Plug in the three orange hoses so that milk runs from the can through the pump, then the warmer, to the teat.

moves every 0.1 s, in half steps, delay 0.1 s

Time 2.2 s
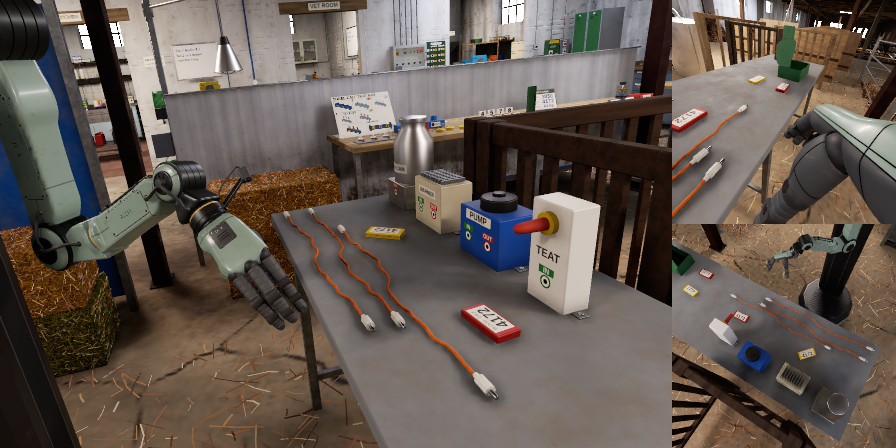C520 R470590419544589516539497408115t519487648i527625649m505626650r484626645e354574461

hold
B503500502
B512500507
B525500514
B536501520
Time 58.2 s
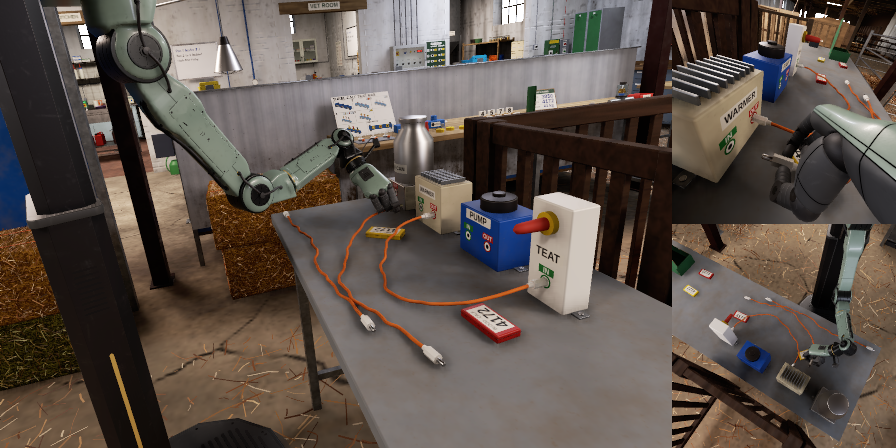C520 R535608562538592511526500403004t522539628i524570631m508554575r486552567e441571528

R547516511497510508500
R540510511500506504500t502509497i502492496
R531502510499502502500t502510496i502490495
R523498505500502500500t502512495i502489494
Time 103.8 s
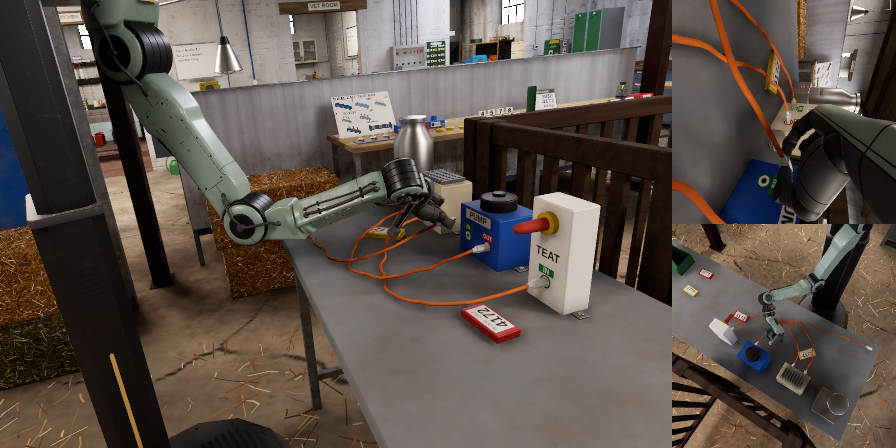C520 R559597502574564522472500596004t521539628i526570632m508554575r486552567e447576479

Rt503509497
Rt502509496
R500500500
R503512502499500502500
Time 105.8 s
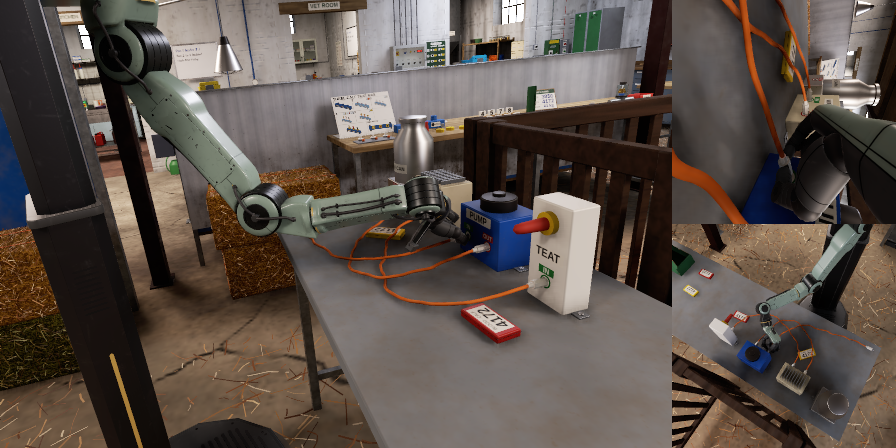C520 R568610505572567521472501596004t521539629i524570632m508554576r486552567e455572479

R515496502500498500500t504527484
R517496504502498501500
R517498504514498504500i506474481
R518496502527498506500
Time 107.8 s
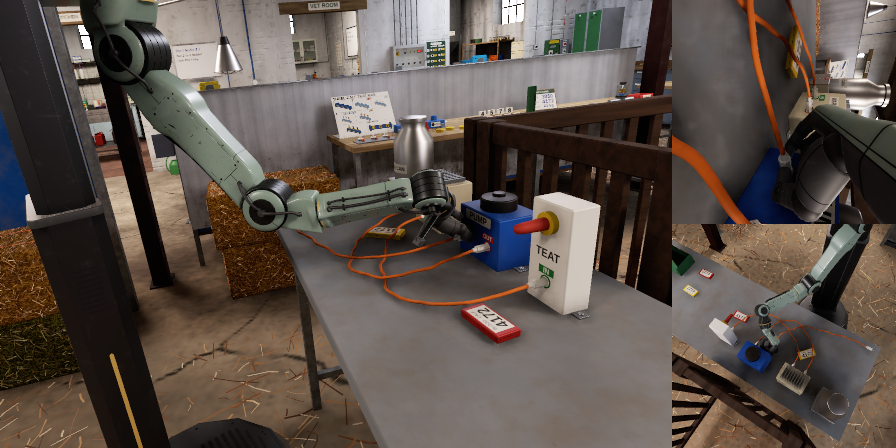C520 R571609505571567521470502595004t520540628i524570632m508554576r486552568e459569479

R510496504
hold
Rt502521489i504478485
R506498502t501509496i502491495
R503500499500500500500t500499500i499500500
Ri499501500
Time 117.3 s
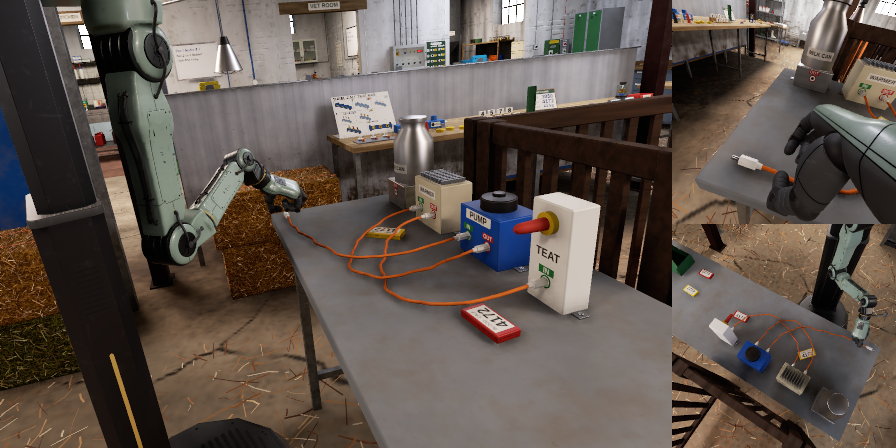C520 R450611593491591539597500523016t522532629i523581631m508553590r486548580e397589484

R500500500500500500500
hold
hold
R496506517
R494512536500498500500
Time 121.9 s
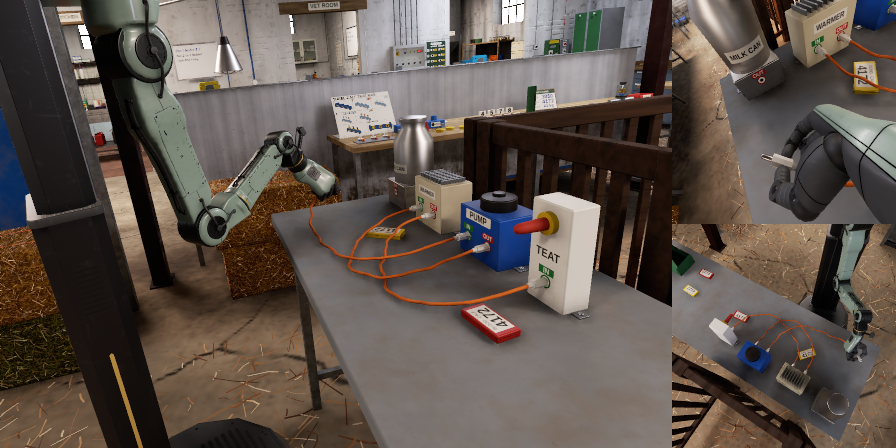C520 R484600605497565576580547462005t523539628i525570631m508555576r486552568e412586508

R562504497502532520500m500500499r500500499
R562504497502532520500
R563504498503532518500t502510496i502490495
R563506498503532518500t502511496i502489494
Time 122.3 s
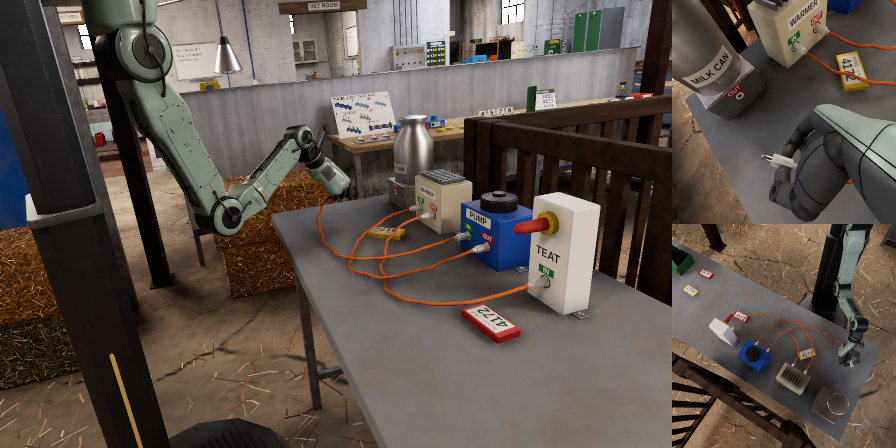C520 R498601605506564577560559446004t523539628i525570631m508555575r486552567e422583516

R562508499503532518500t502513495i502487493m500500501r500500501
R561510501503532518500t502511496i502489494
R559514504503532518500t502513495i503487493
R554520508503530518500t502514494i503486492
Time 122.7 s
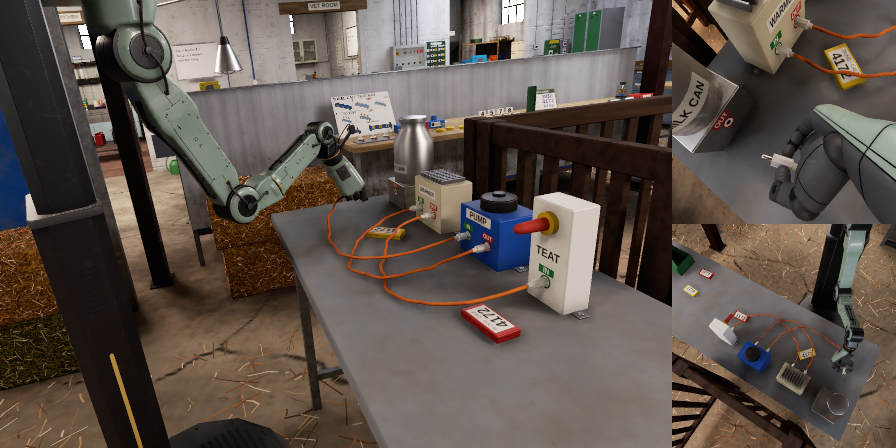C520 R512603605516563576536568436004t523539628i525570631m508555576r486552568e432577523

R544520509502526515500t502515493i502485491
R529516507501518510500
R517510504500510507500
Rt503513494i503486492
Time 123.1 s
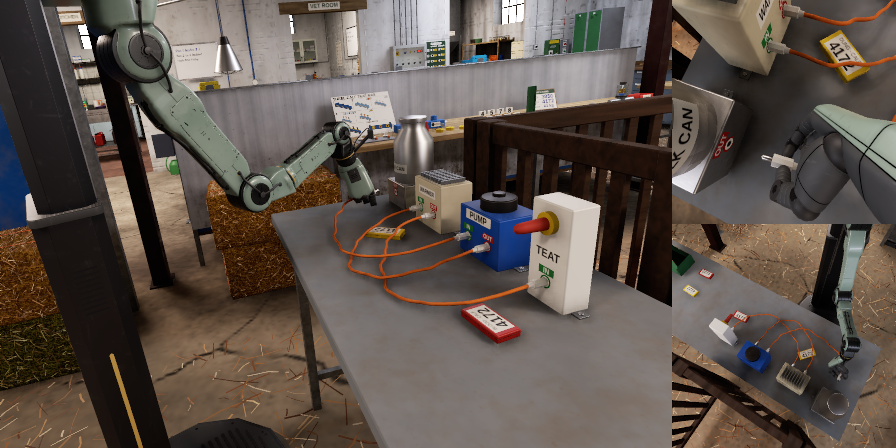C520 R520607607521564574520571433004t522539628i524570630m508555576r486552568e438573527

Rt503511495i502488493m500500499r500500499
Rt502507498i500492496
Rt502506498i500493496
Rt502506498
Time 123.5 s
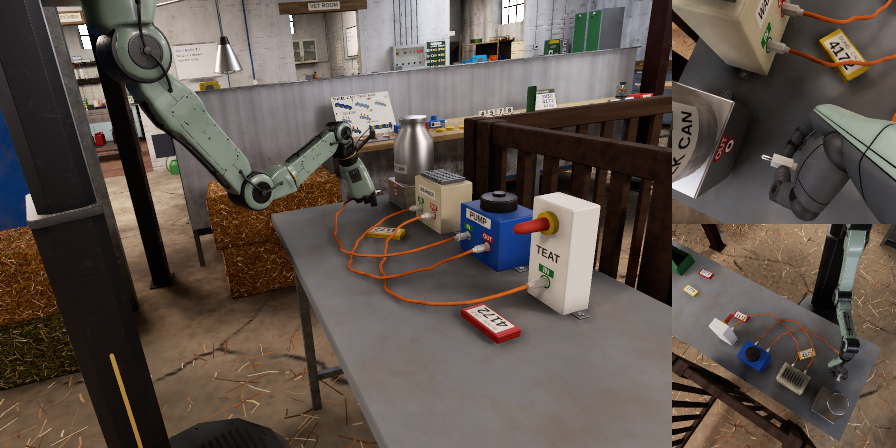C520 R520607607521564574520571432004t523539628i524570631m508555575r486552567e438573528

hold
hold
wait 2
R511504505499502502500
R523508512498504503500
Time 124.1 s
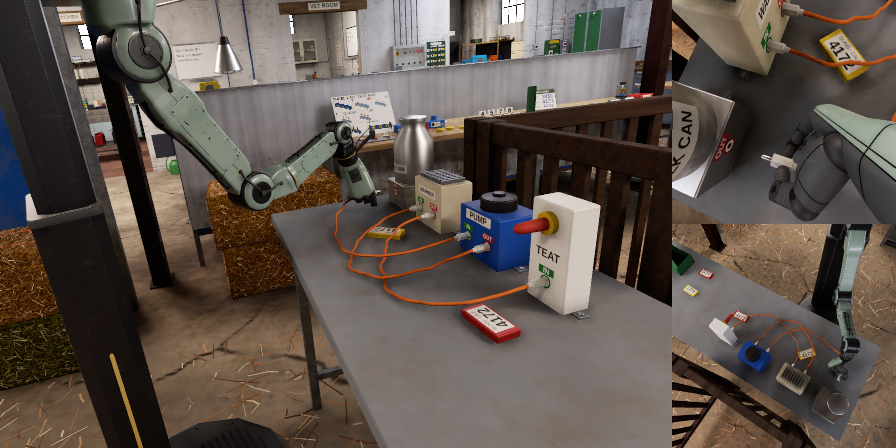C520 R520607607521565574520571432005t523539628i524570631m508555575r486552567e439572528

R536512521498506503500
R544514524497506505500t501507497m500500501r500500501
R540508519
R532502513501502503500t502509496i502491495
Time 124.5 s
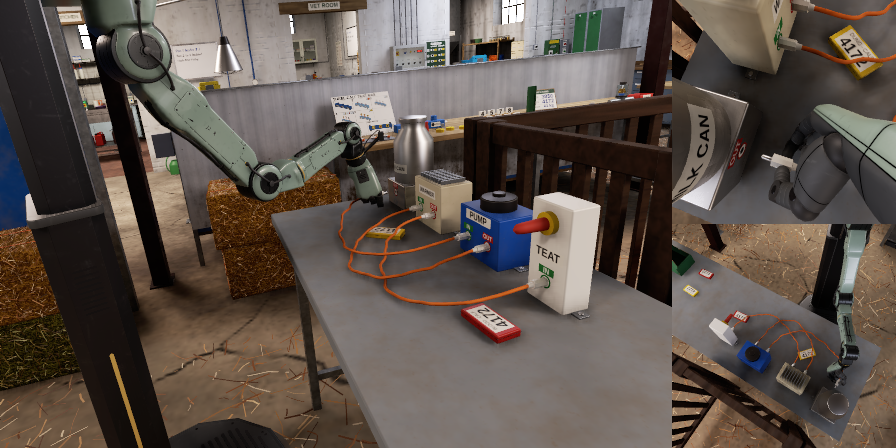C520 R528610611521567572515570430005t523539628i524570631m508554576r486552567e447565534

R523500508t502511496i502489495
R518498505t502512495i502488493
R515500502t502511496i502489494
R512500503t501506498i501493497m500500499r500500499
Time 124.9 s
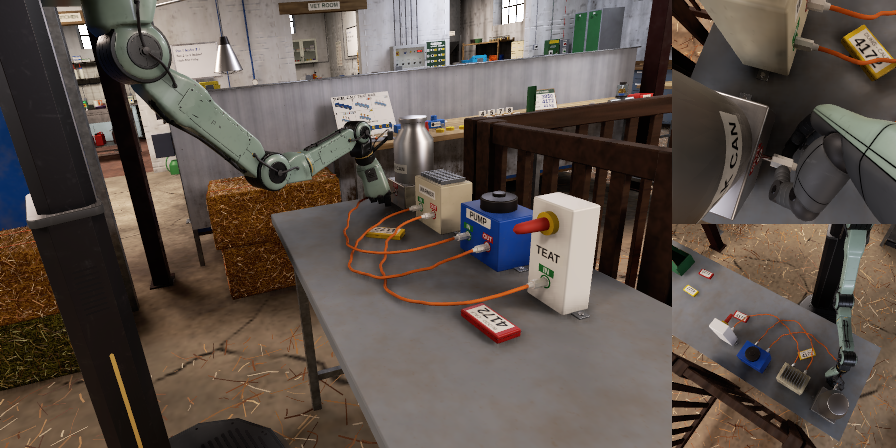C520 R533610613521566572514571431004t523539628i524569631m508555576r486552568e450562536

R506500502
Rt502506498
Rt502508497i501492495
R502500501t502507497i501492496
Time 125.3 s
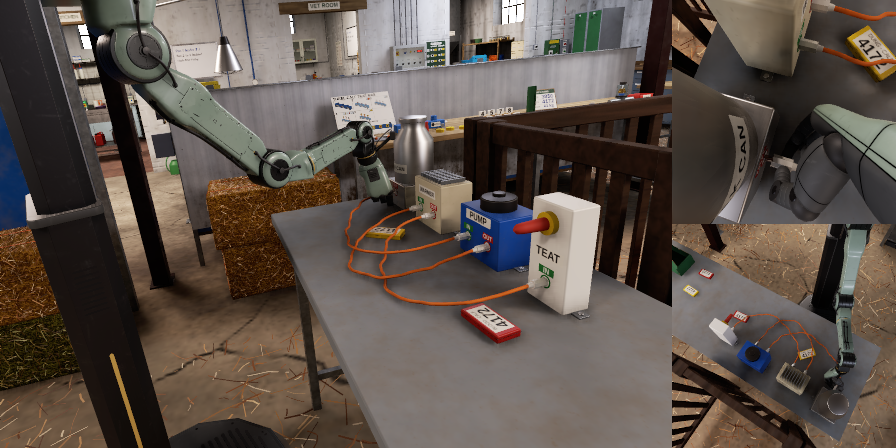C520 R534610613521566572514571431005t523539628i524570631m508555575r486552567e451561536

Rt502508497i502492495m500500501r500500501
R506498502t502512495i502488493
R511498502t503515493i503485491
R514498504498504503500t503518492i503483490
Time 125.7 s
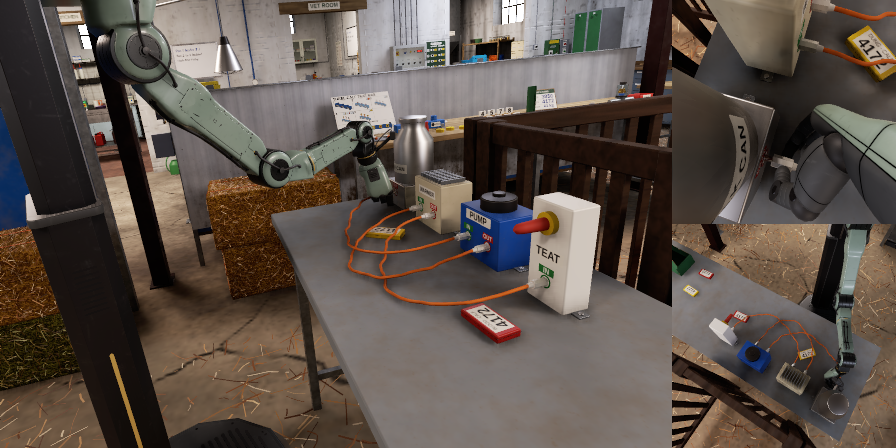C520 R535610613521566572514571430004t523539628i524569630m508555576r486552568e451561537

R517496506500508507500t504520490i504481488
R521494508512508510500t505522489i504479486
R519494507526506514500t505524487i503476484
R518494505534504514500
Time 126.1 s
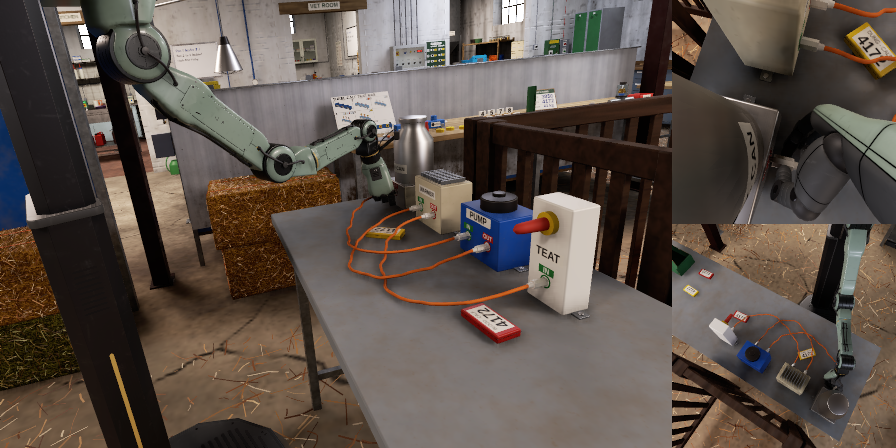C520 R536610614520564574506575434003t521540628i525569630m508555576r486552568e455559536

R517496504531500510500i505477485
R517496504506500502500
R516494505480500494500
R516494508469500490500t505523486
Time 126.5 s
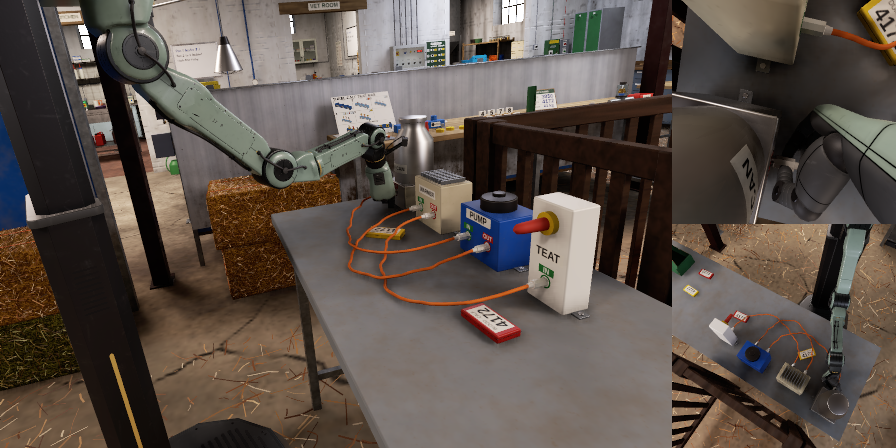C520 R537610614518557580501582442003t520540628i524569630m508555576r486552568e455559535

R515494510469500490500
R516494508480498494500
R516494505492498497500
hold
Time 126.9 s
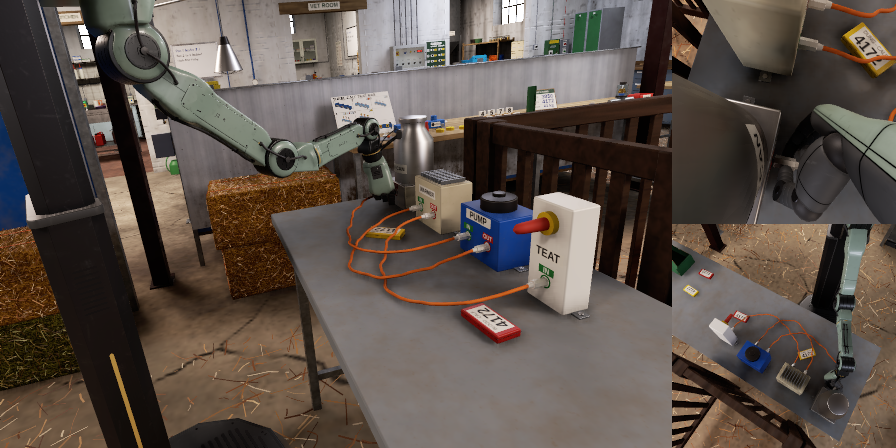C520 R537610614521569569505570429002t519541627i524570630m508555576r486552568e456555540

hold
R508496503t503512495i502487494
R503498499500500500500t500499500i500499500
Ri500501500
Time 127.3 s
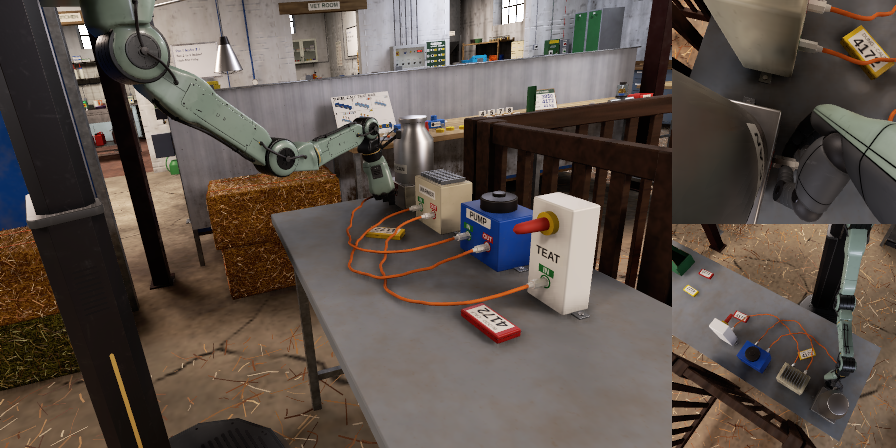C520 R537610614522569569505570428003t519540628i524570630m508555576r486552568e455556540

R502500501
R496500500500496496500t501500499
R488502500502494494500t501499500i500500499
R481504497503492492500t501496499i500502499
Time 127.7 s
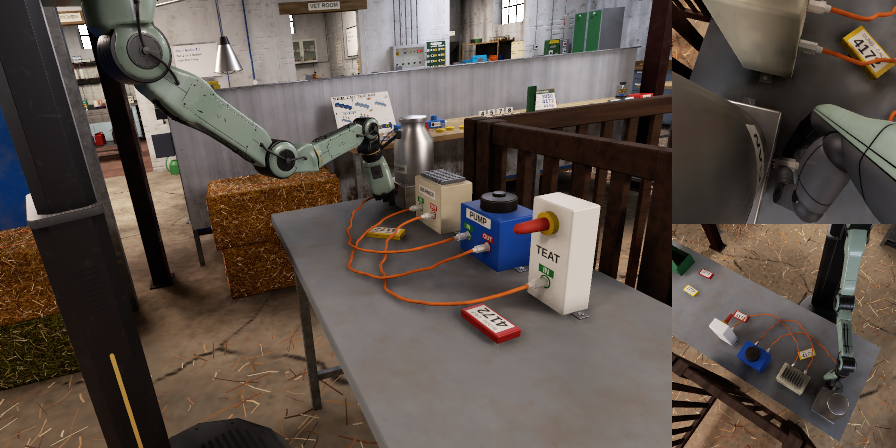C520 R537610614522569569508570429006t519539628i524572630m508555576r486552568e453558539

R475504494504488490500i500503499
R474504493504488490500t500498500
R477502495504492490500t500501501m500499503r500499502
R488502497502496494500t501501501i499501501m500498508r500498506
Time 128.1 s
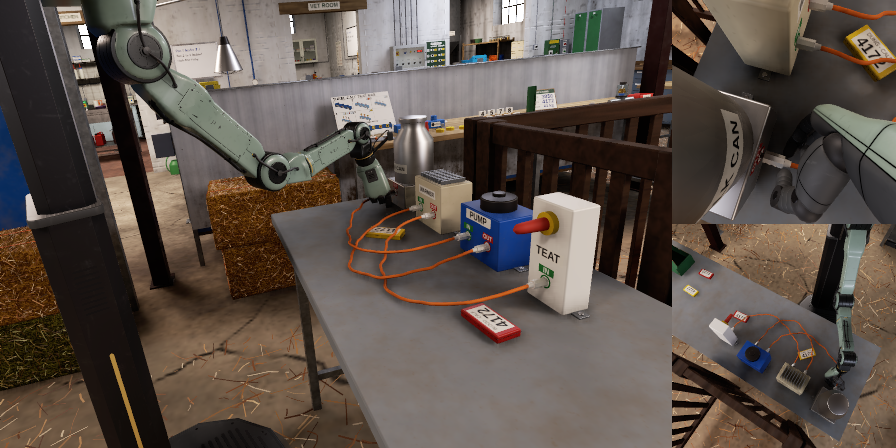C520 R532611613521565573518571431010t519535627i524575629m508554576r486552568e447565534

Rt502501501m500498509r500499506
Rm500499508r500499507
Rt502500501m500500505r500499506
Rt501501500i500499500m500500504r500498505
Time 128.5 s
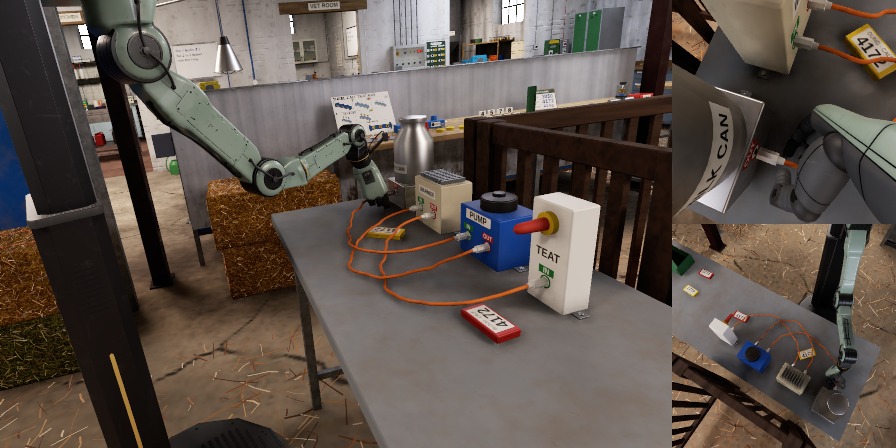C520 R531611612521565573520570432009t521536628i524576630m508552586r486550576e446566533

R500500500499502502500t501505500i501495500
R499500502498506506500
R499500502497508508500i500495500
R500500500496508510500i500495500
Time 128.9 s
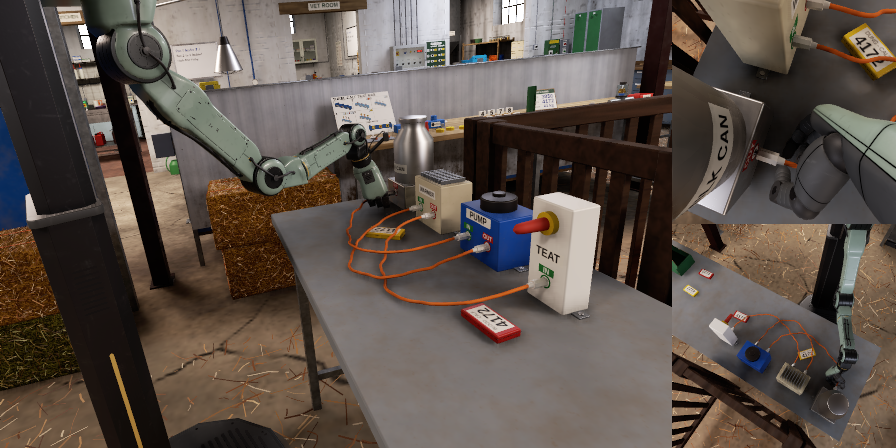C520 R531611613522566572516570431002t522540628i524571630m508552589r486548579e447564535

R502498501498510511500t500502500
R502498501498510511500t500503500i501495500
R506498502497508508500t500504500i500501500
R513496501498506506500t500502499i500497499m500500499
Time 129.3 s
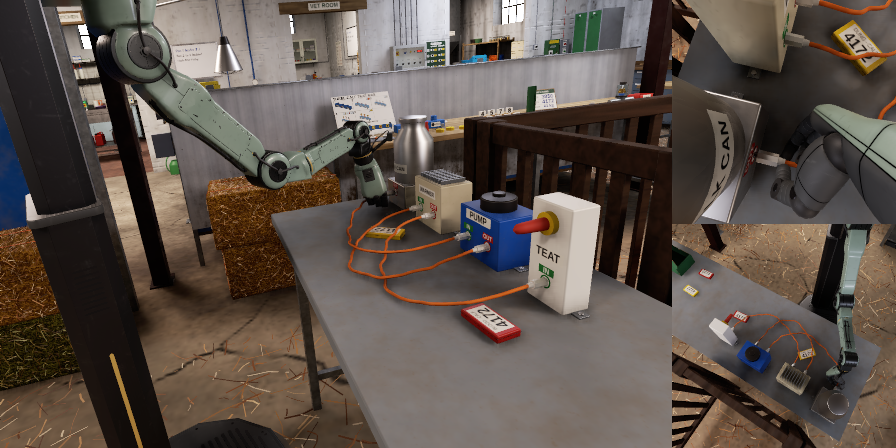C520 R531611613522569569506570429000t522542629i525567631m508552589r486548579e451561537

R519496503498504503500t501505497i501493496m500500497r500501497
R527496503t502508496i502489495m500500496r500500496
R531496503m500500496
R534494503m500500496r500500497
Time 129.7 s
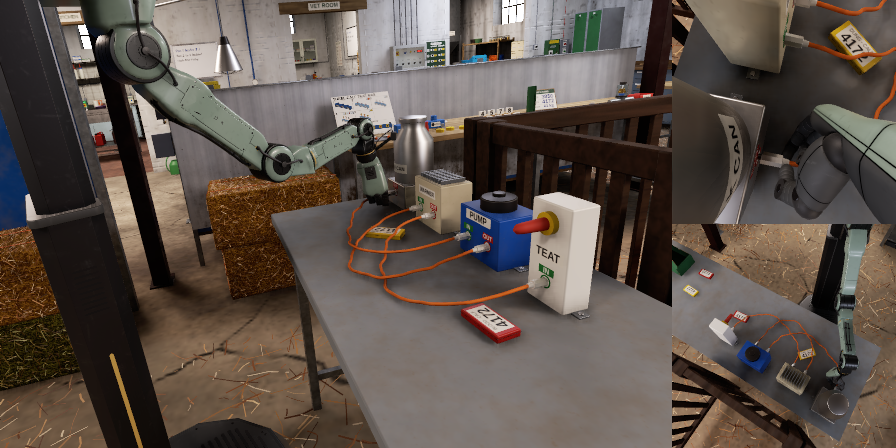C520 R533611613521571568502569427000t518544627i525567631m508552586r486549576e453557539

R535490501m500500496r500500497
R532488502m500500496r500501497
R532494506m500500496r500501497
R528500508
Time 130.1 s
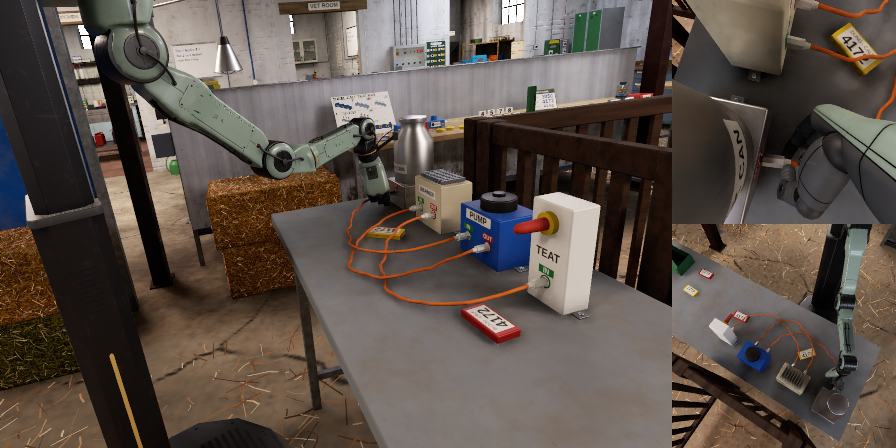C520 R534611613522571568502569427000t516544627i525567631m508552581r486549573e454556540

R525494506m500500497r500501497
R526492507
R528496504m500501498r500501497
R529498499
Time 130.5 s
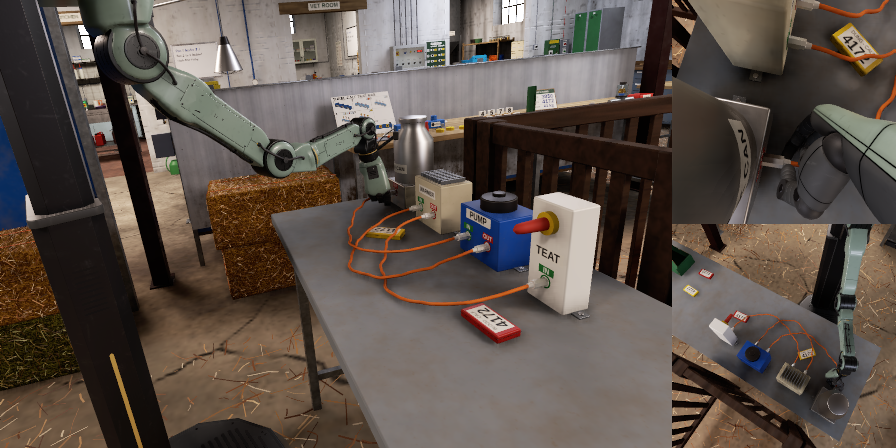C520 R534611613522571567501569427000t516545627i525567631m508552577r486550569e454556540

R528498501
R528496504
hold
hold
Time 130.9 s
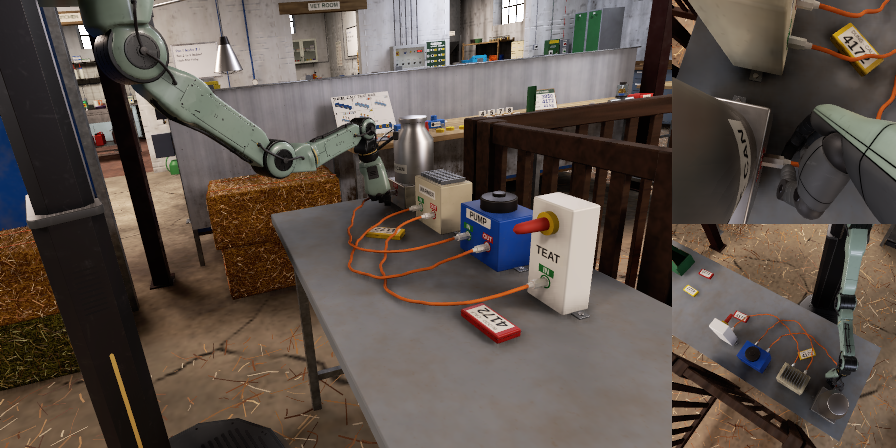C520 R534611613522571567502569427000t516544627i525567630m508553577r486551568e454556540

R519496503504494493500t507506498i502492496
R510498499506488487500t506498501i500501499m500500505r500499504
R502498497504484486500t505491502i499510500m500498509r501497508
R496498495503484488500t504488502i498513500m500499510r501497509
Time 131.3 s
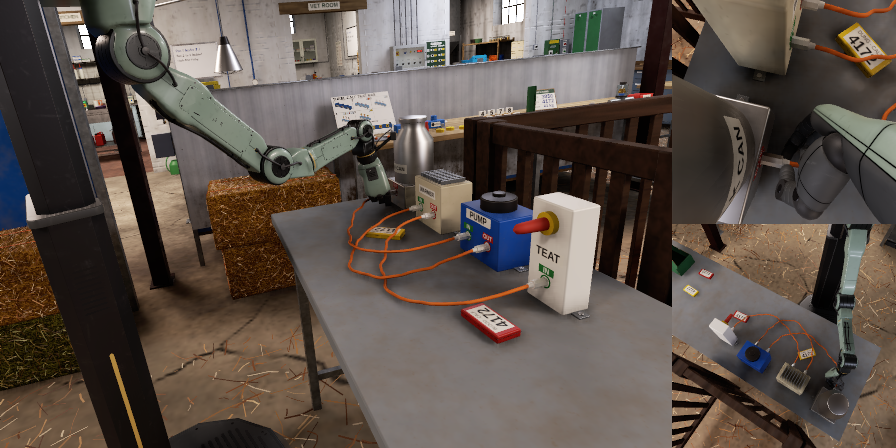C520 R534610613522567570511570429002t520541628i524570630m508552582r486549572e451561537

R490502496504488490500t503489502i498513500m499501508r500499507
R485500498503492492500t501495500i499506500m499501505r500501504
R488492492i500501500
R494486484501498498500t500501499r500500501
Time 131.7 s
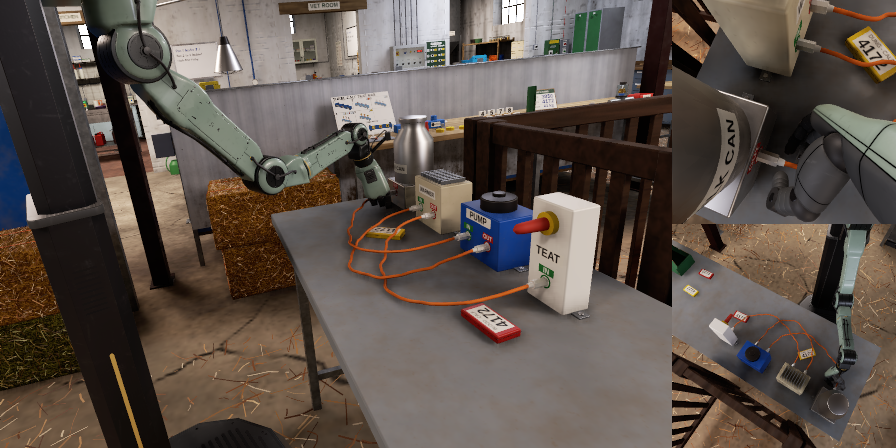C520 R532610612521565573520570432017t522531629i523582630m508553590r487549579e447565534

R497484479
R498484477
R499488487
hold
